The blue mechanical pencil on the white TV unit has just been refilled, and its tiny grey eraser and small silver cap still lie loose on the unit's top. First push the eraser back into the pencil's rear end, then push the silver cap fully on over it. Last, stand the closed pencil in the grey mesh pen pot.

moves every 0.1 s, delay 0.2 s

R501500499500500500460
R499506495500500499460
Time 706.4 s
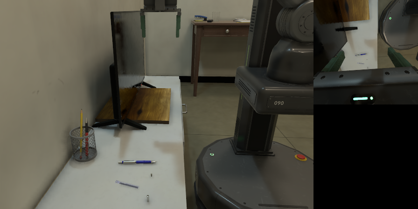C524 R502522462500600500600500493110e572407437

R497515489500499497460
R494527481500502494460
R491537474500507492469
R489543469500513492500
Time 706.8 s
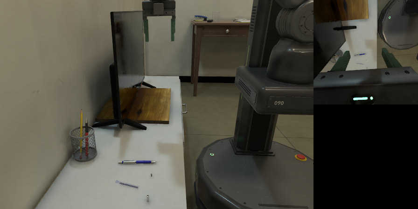C524 R501527458503600500600497494070e568408437

R490544467501518493500
R490544467503523494500
R490544467504527495500
R489544467505530496500
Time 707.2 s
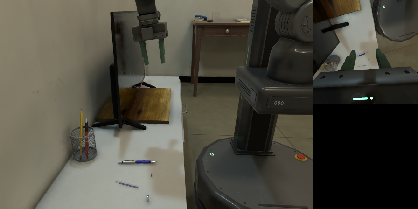C524 R497546445515599499595485472049e551417432

R490544467506532496500
R490544467507533497500
R490544468508534498500
R489545468508534499500
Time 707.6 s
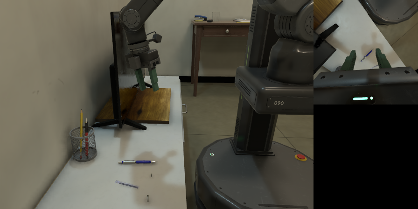C524 R492565431522598499571484432049e535431424

R490545469508534499500
R491545470507531499500
R491546470506528500500
R492543475505521500500
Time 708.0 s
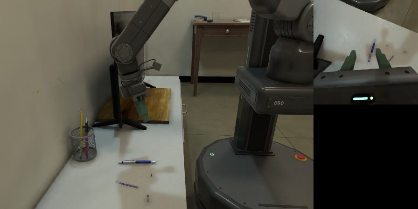C524 R487587416524597500524494403049e521451411

R494536482503512500500
R496526489502505500500
R499518495501502499500
R500510498
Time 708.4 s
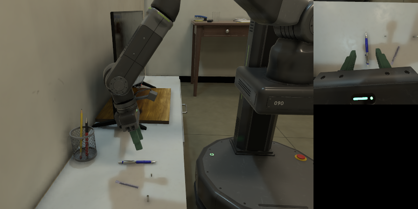C524 R485602407525597501503500400049e516463405

R500504499
hold
hold
hold
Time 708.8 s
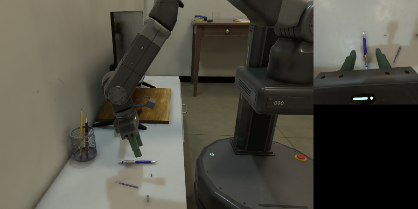C524 R484607406526597501502500400049e514468403

hold
hold
R501498501
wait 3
R500507501500500500484
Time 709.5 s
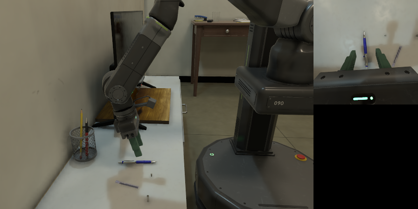C524 R485606407526597501502500400049e514468403

R500514501500500500478
R500518501
R500519501500500501475
R500517501
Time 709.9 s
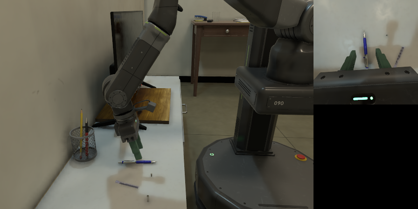C524 R484611407526596501502500400037e512472403

R500514500
R500509500
R500506500
hold
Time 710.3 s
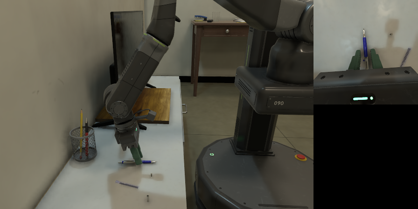C524 R484618407526597501502500400024e511478402

R500500500500500500497
R501499500500500500476
hold
hold
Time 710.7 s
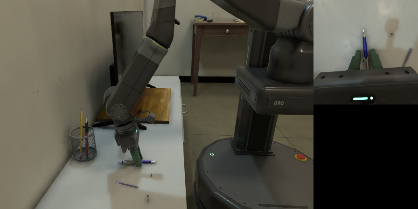C524 R484618407526597501502500400024e511479402

hold
hold
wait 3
R498490499499497501500
R495480497498491503500
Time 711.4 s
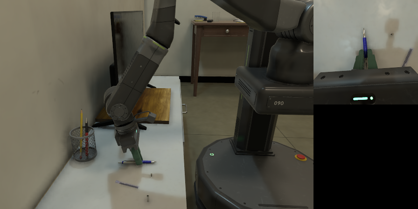C524 R484618407526597501502500400009e511479402

R489477494495476505500
R483479491493461507500
R481484489494454507500
R481489489495453507500
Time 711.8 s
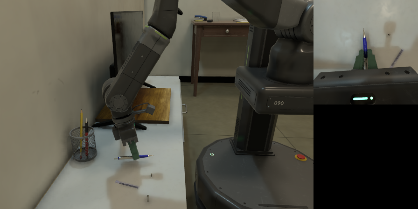C524 R481611405520598501527496404009e513473402

R481494489496452506500
R481495490497452506500
R481497490498452506500
R481497490499452505500
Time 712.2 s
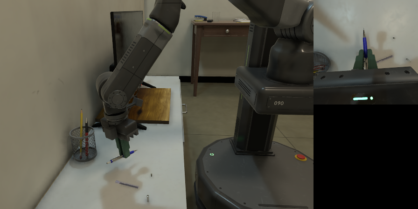C524 R472607400509600504584495446009e515469399

R480498489500452505500
R480499489501452505500
R480501489502451505500
R479502489503451505500
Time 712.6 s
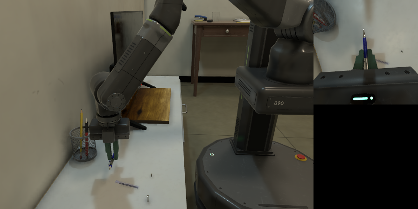C524 R463606396498600505599501515009e516470396

R478503489504452505500
R476504488505452505500
R474507487506453506500
R472511487507455507500
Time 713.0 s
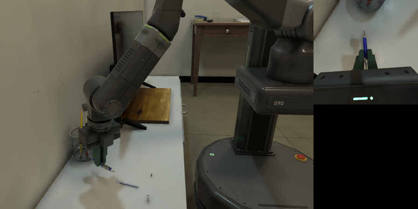C524 R454608391487599505564504577009e516474393

R473515488505467506500
R476517491503481505500
R483515495501492503500
R491511498500498502500
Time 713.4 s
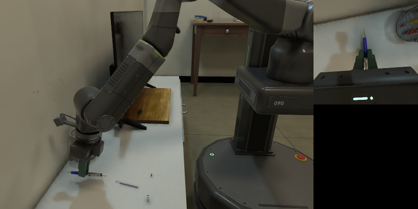C524 R442613385477597503512500599009e514483391

R496506500
R498503501499500501500
hold
hold
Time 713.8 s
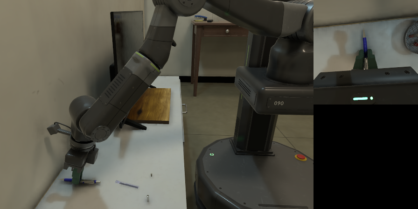C524 R438618384474597502508500600009e512490391

hold
R501499500500500500511
hold
hold
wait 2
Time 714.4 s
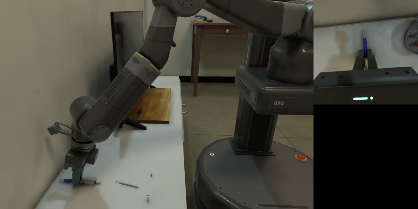C524 R438618384474597502508500600015e512490391

hold
R500496500
R500491500
R505483500500501500500
R513476501501503500500
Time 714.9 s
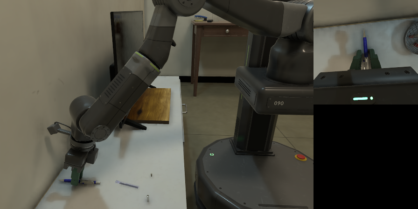C524 R438617384474597502508500600020e512490391

R521473502501509500500
R528475505500518501500
R532479507500524503500
R531484506499525504500
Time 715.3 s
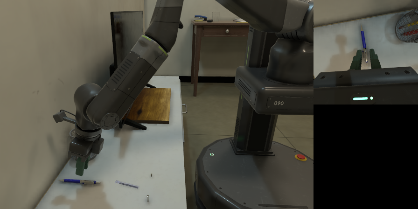C524 R445608385474596505518500598020e515480390

R530488506497525505500
R529491507496525505500
R529493507494525504500
R529494506493525504500
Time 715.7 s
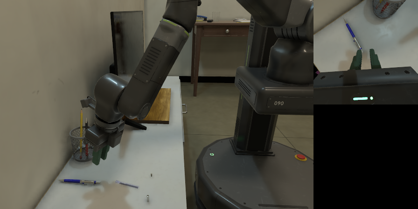C524 R459601388471595513556506583020e521466389

R529495506492525504500
R530496506491525503500
R533498506491525501500
R535500506490525500500
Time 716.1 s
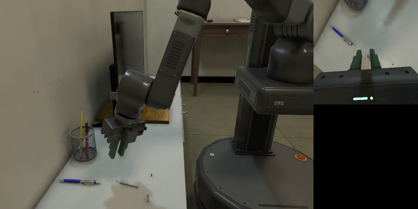C524 R472599391471595513581517556020e523459390

R536503505492522499500
R535507503495516497500
R527507501497509497500
hold
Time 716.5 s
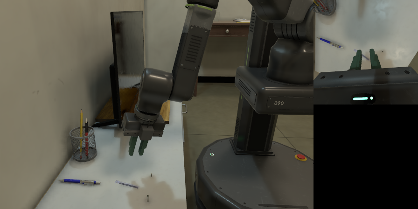C524 R485600392475596511594521529020e524456392

hold
R501500501500501500500
hold
hold
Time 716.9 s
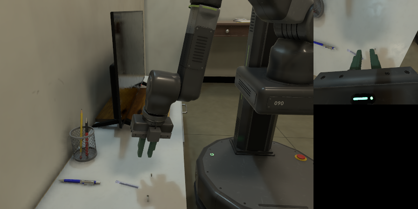C524 R489601393478597511595519523020e524457392

R501500500499500500500
R500504500496501499500
R500510500490503497500
R501515500484505496500e483512523
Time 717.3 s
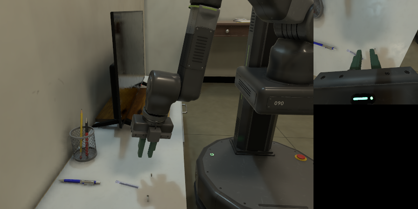C524 R490601393478597510596519522020e524457392

R503518500480507494500e480516533
R506517500477508492500
R509514499475509491500
R511509499476509490500
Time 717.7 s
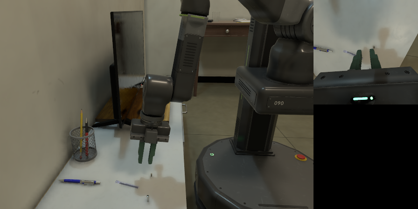C524 R490608392486598488598515509020e518461401

R511504500480507491500
R509501500486505494500
R506500500492503496500
hold
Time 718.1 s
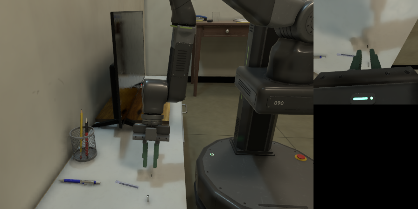C524 R494612392496591459600502495020e511468417

R500499500499500500500
hold
R501500500
R501501500
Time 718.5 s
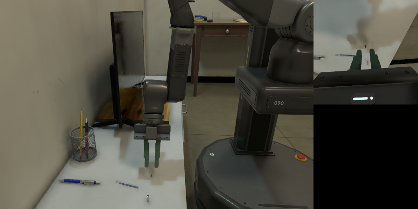C524 R495612392497589455600500493020e510470421

R501505500
R500508500
R500510500
R501509500500500500497
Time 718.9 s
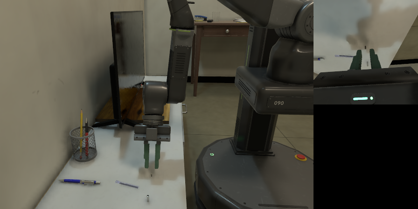C524 R495613392497589455600500493020e509471420

R501508500
R500506500
R500504500
R500502500
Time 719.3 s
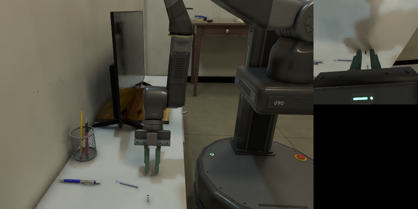C524 R495617392497589455600500493018e508475420

R501501500
hold
R501500500500500500483
hold
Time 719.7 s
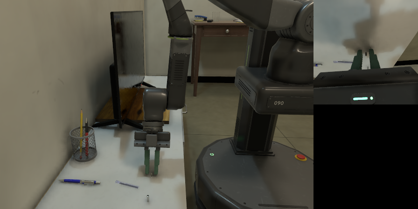C524 R495618392497589455600500493017e508476420

hold
hold
hold
hold
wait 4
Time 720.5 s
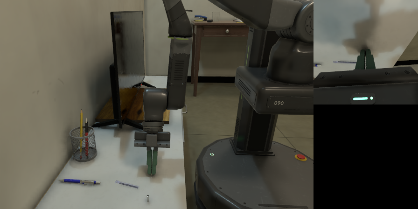C524 R495618392497589455600500493003e507476420

R499492499500503500500
R498484499499508499500
R495482498498519495500
R494485497496531491500
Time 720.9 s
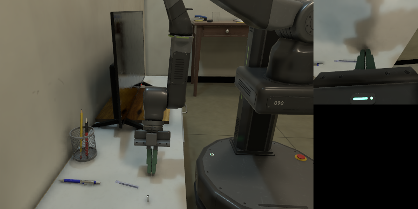C524 R494616392496589454599499490003e508475419

R493489496495540489500
R492492496494544487500
R492494496492546486500
R491495496491546487500
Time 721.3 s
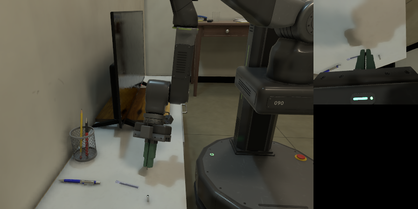C524 R492611391486587454582484445003e510470415

R491496496491546488500
R491497496490546488500
R491498495488545489500
R490498495486545490500
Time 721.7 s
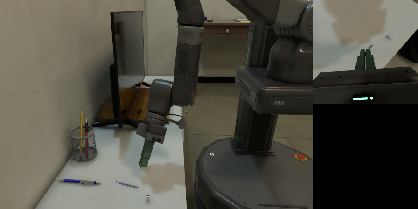C524 R488609389471586457523463410003e513468406

R490498496485545491500
R490499496484545492500
R490500496483545493500
R489500496482545494500
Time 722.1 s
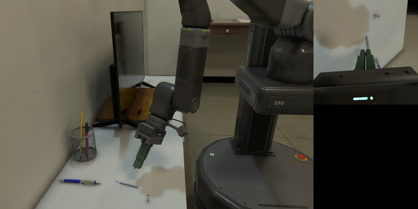C524 R483608387457583463458446427000e516469397

R492500498485534496500
R497500499493516498500
hold
hold
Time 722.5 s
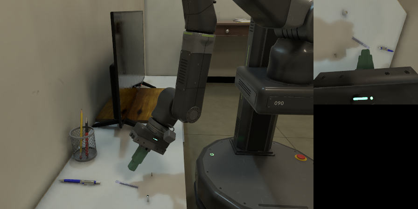C524 R479608386446579472425439474000e519471388

R500499500500500500500
hold
hold
hold
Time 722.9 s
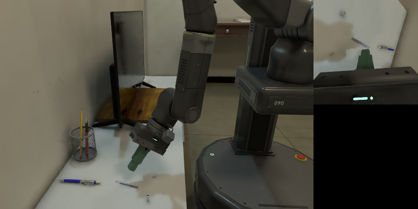C524 R479608386446579472424440476000e519471388

hold
hold
hold
hold
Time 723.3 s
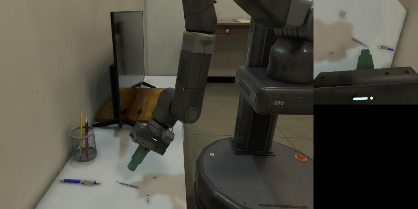C524 R479608386446579472424440475000e519471388

hold
R501500500501499500500
R501501500503497499500
R502502500507494496500
R503502500511490494500
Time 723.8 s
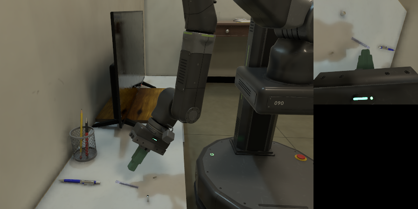C524 R479608386446579473424440475000e519471388

R504502499513485492500
R506501500515482490500
R507498501516480489500
R509495501516479488500
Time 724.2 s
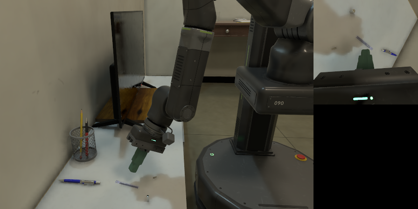C524 R480610385456587477425451455000e520468388

R510491502514479487500
R510489502512480487500
R510488501510482488500
R508489502508485490500
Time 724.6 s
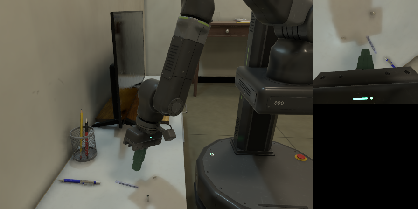C524 R484608386478597489438477425000e523463388

R506491502505489493500
R504494501502494496500
hold
hold
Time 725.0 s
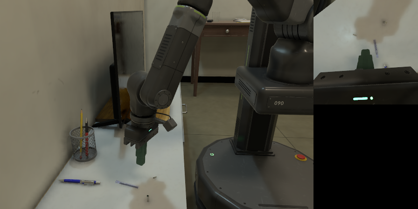C524 R487604387494600497455495411000e525459388

R501500501501499499520
R506500501504493493500
R511501502507485486500
R515503502508478479500
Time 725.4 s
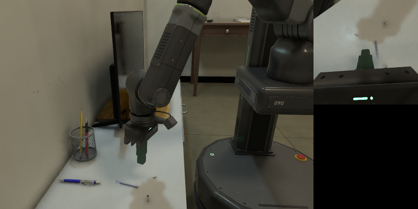C524 R488603387496600498457496410000e525459388

R516505502509473473500
R515506502508472469500
R513507502505473467500
R510508503502475466500
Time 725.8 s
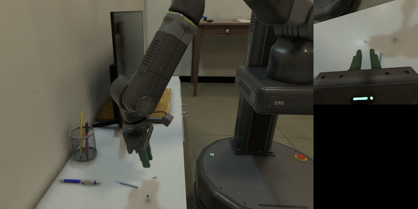C524 R493605388523596513488516402020e523466385

R508509503501478466500
R505509502499482470500
R503508501498487475500
R501506501498491482500
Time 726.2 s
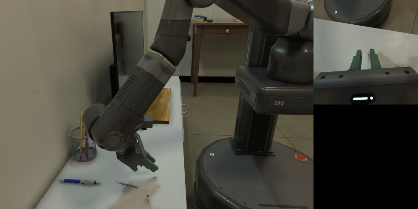C524 R497608389557575533534516407020e517489381

R501505501498494488500
R501502501499497494500
hold
hold
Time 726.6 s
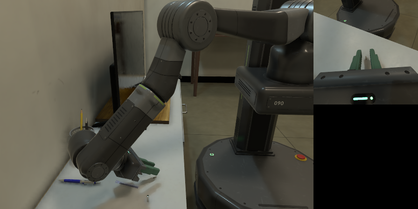C524 R498611389571557541550501413020e516508380

hold
hold
hold
R500499501
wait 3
R500503501500499500500
R501507502500498500500
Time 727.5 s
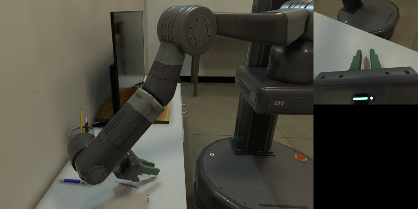C524 R498611389571556542550500414020e516509380

R501509502
R501509501500499500496
R501508500
R501506500
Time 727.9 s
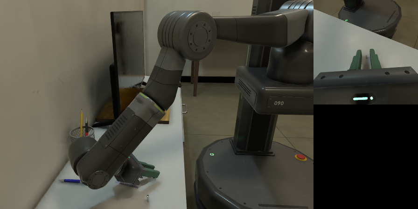C524 R498614390571556543552500415020e516512380

R500504500
R500503501
hold
hold
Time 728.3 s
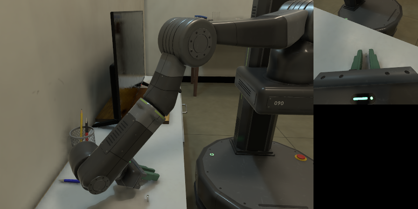C524 R498617390571556544552500415016e516515380

R501500500500500500484
hold
hold
hold
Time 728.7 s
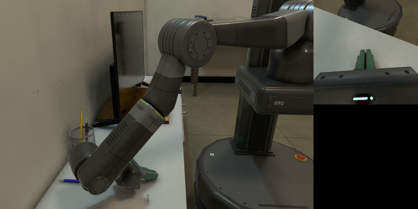C524 R498617390571556544552500415003e516516380

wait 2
R499492500500502503500
R498484499501506506500
R495479498502516513500
R493481497504526519500
R491483496506534522500
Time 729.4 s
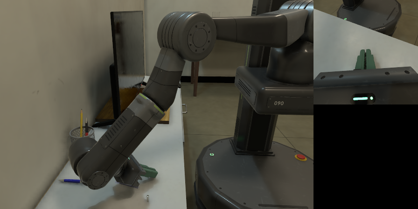C524 R497614389570558541549503413003e516511380

R490487495507538522500
R489490495507541521500
R489492495506543519500
R489493495506544516500
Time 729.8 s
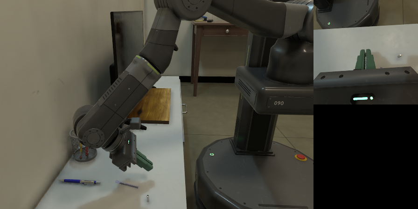C524 R494608388562577515501519402003e514489387

R488494496505545514500
R488495496505546512500
R488495496504546510500
R488496496503546509500
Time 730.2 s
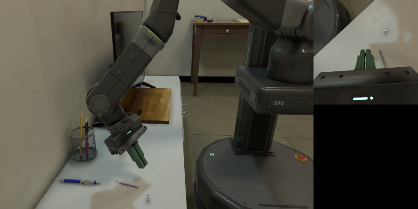C524 R488605385539591485430518431003e515471397

R487497496502546508500
R486497496501547507500
R485498497499547507500
R484499497497546507500
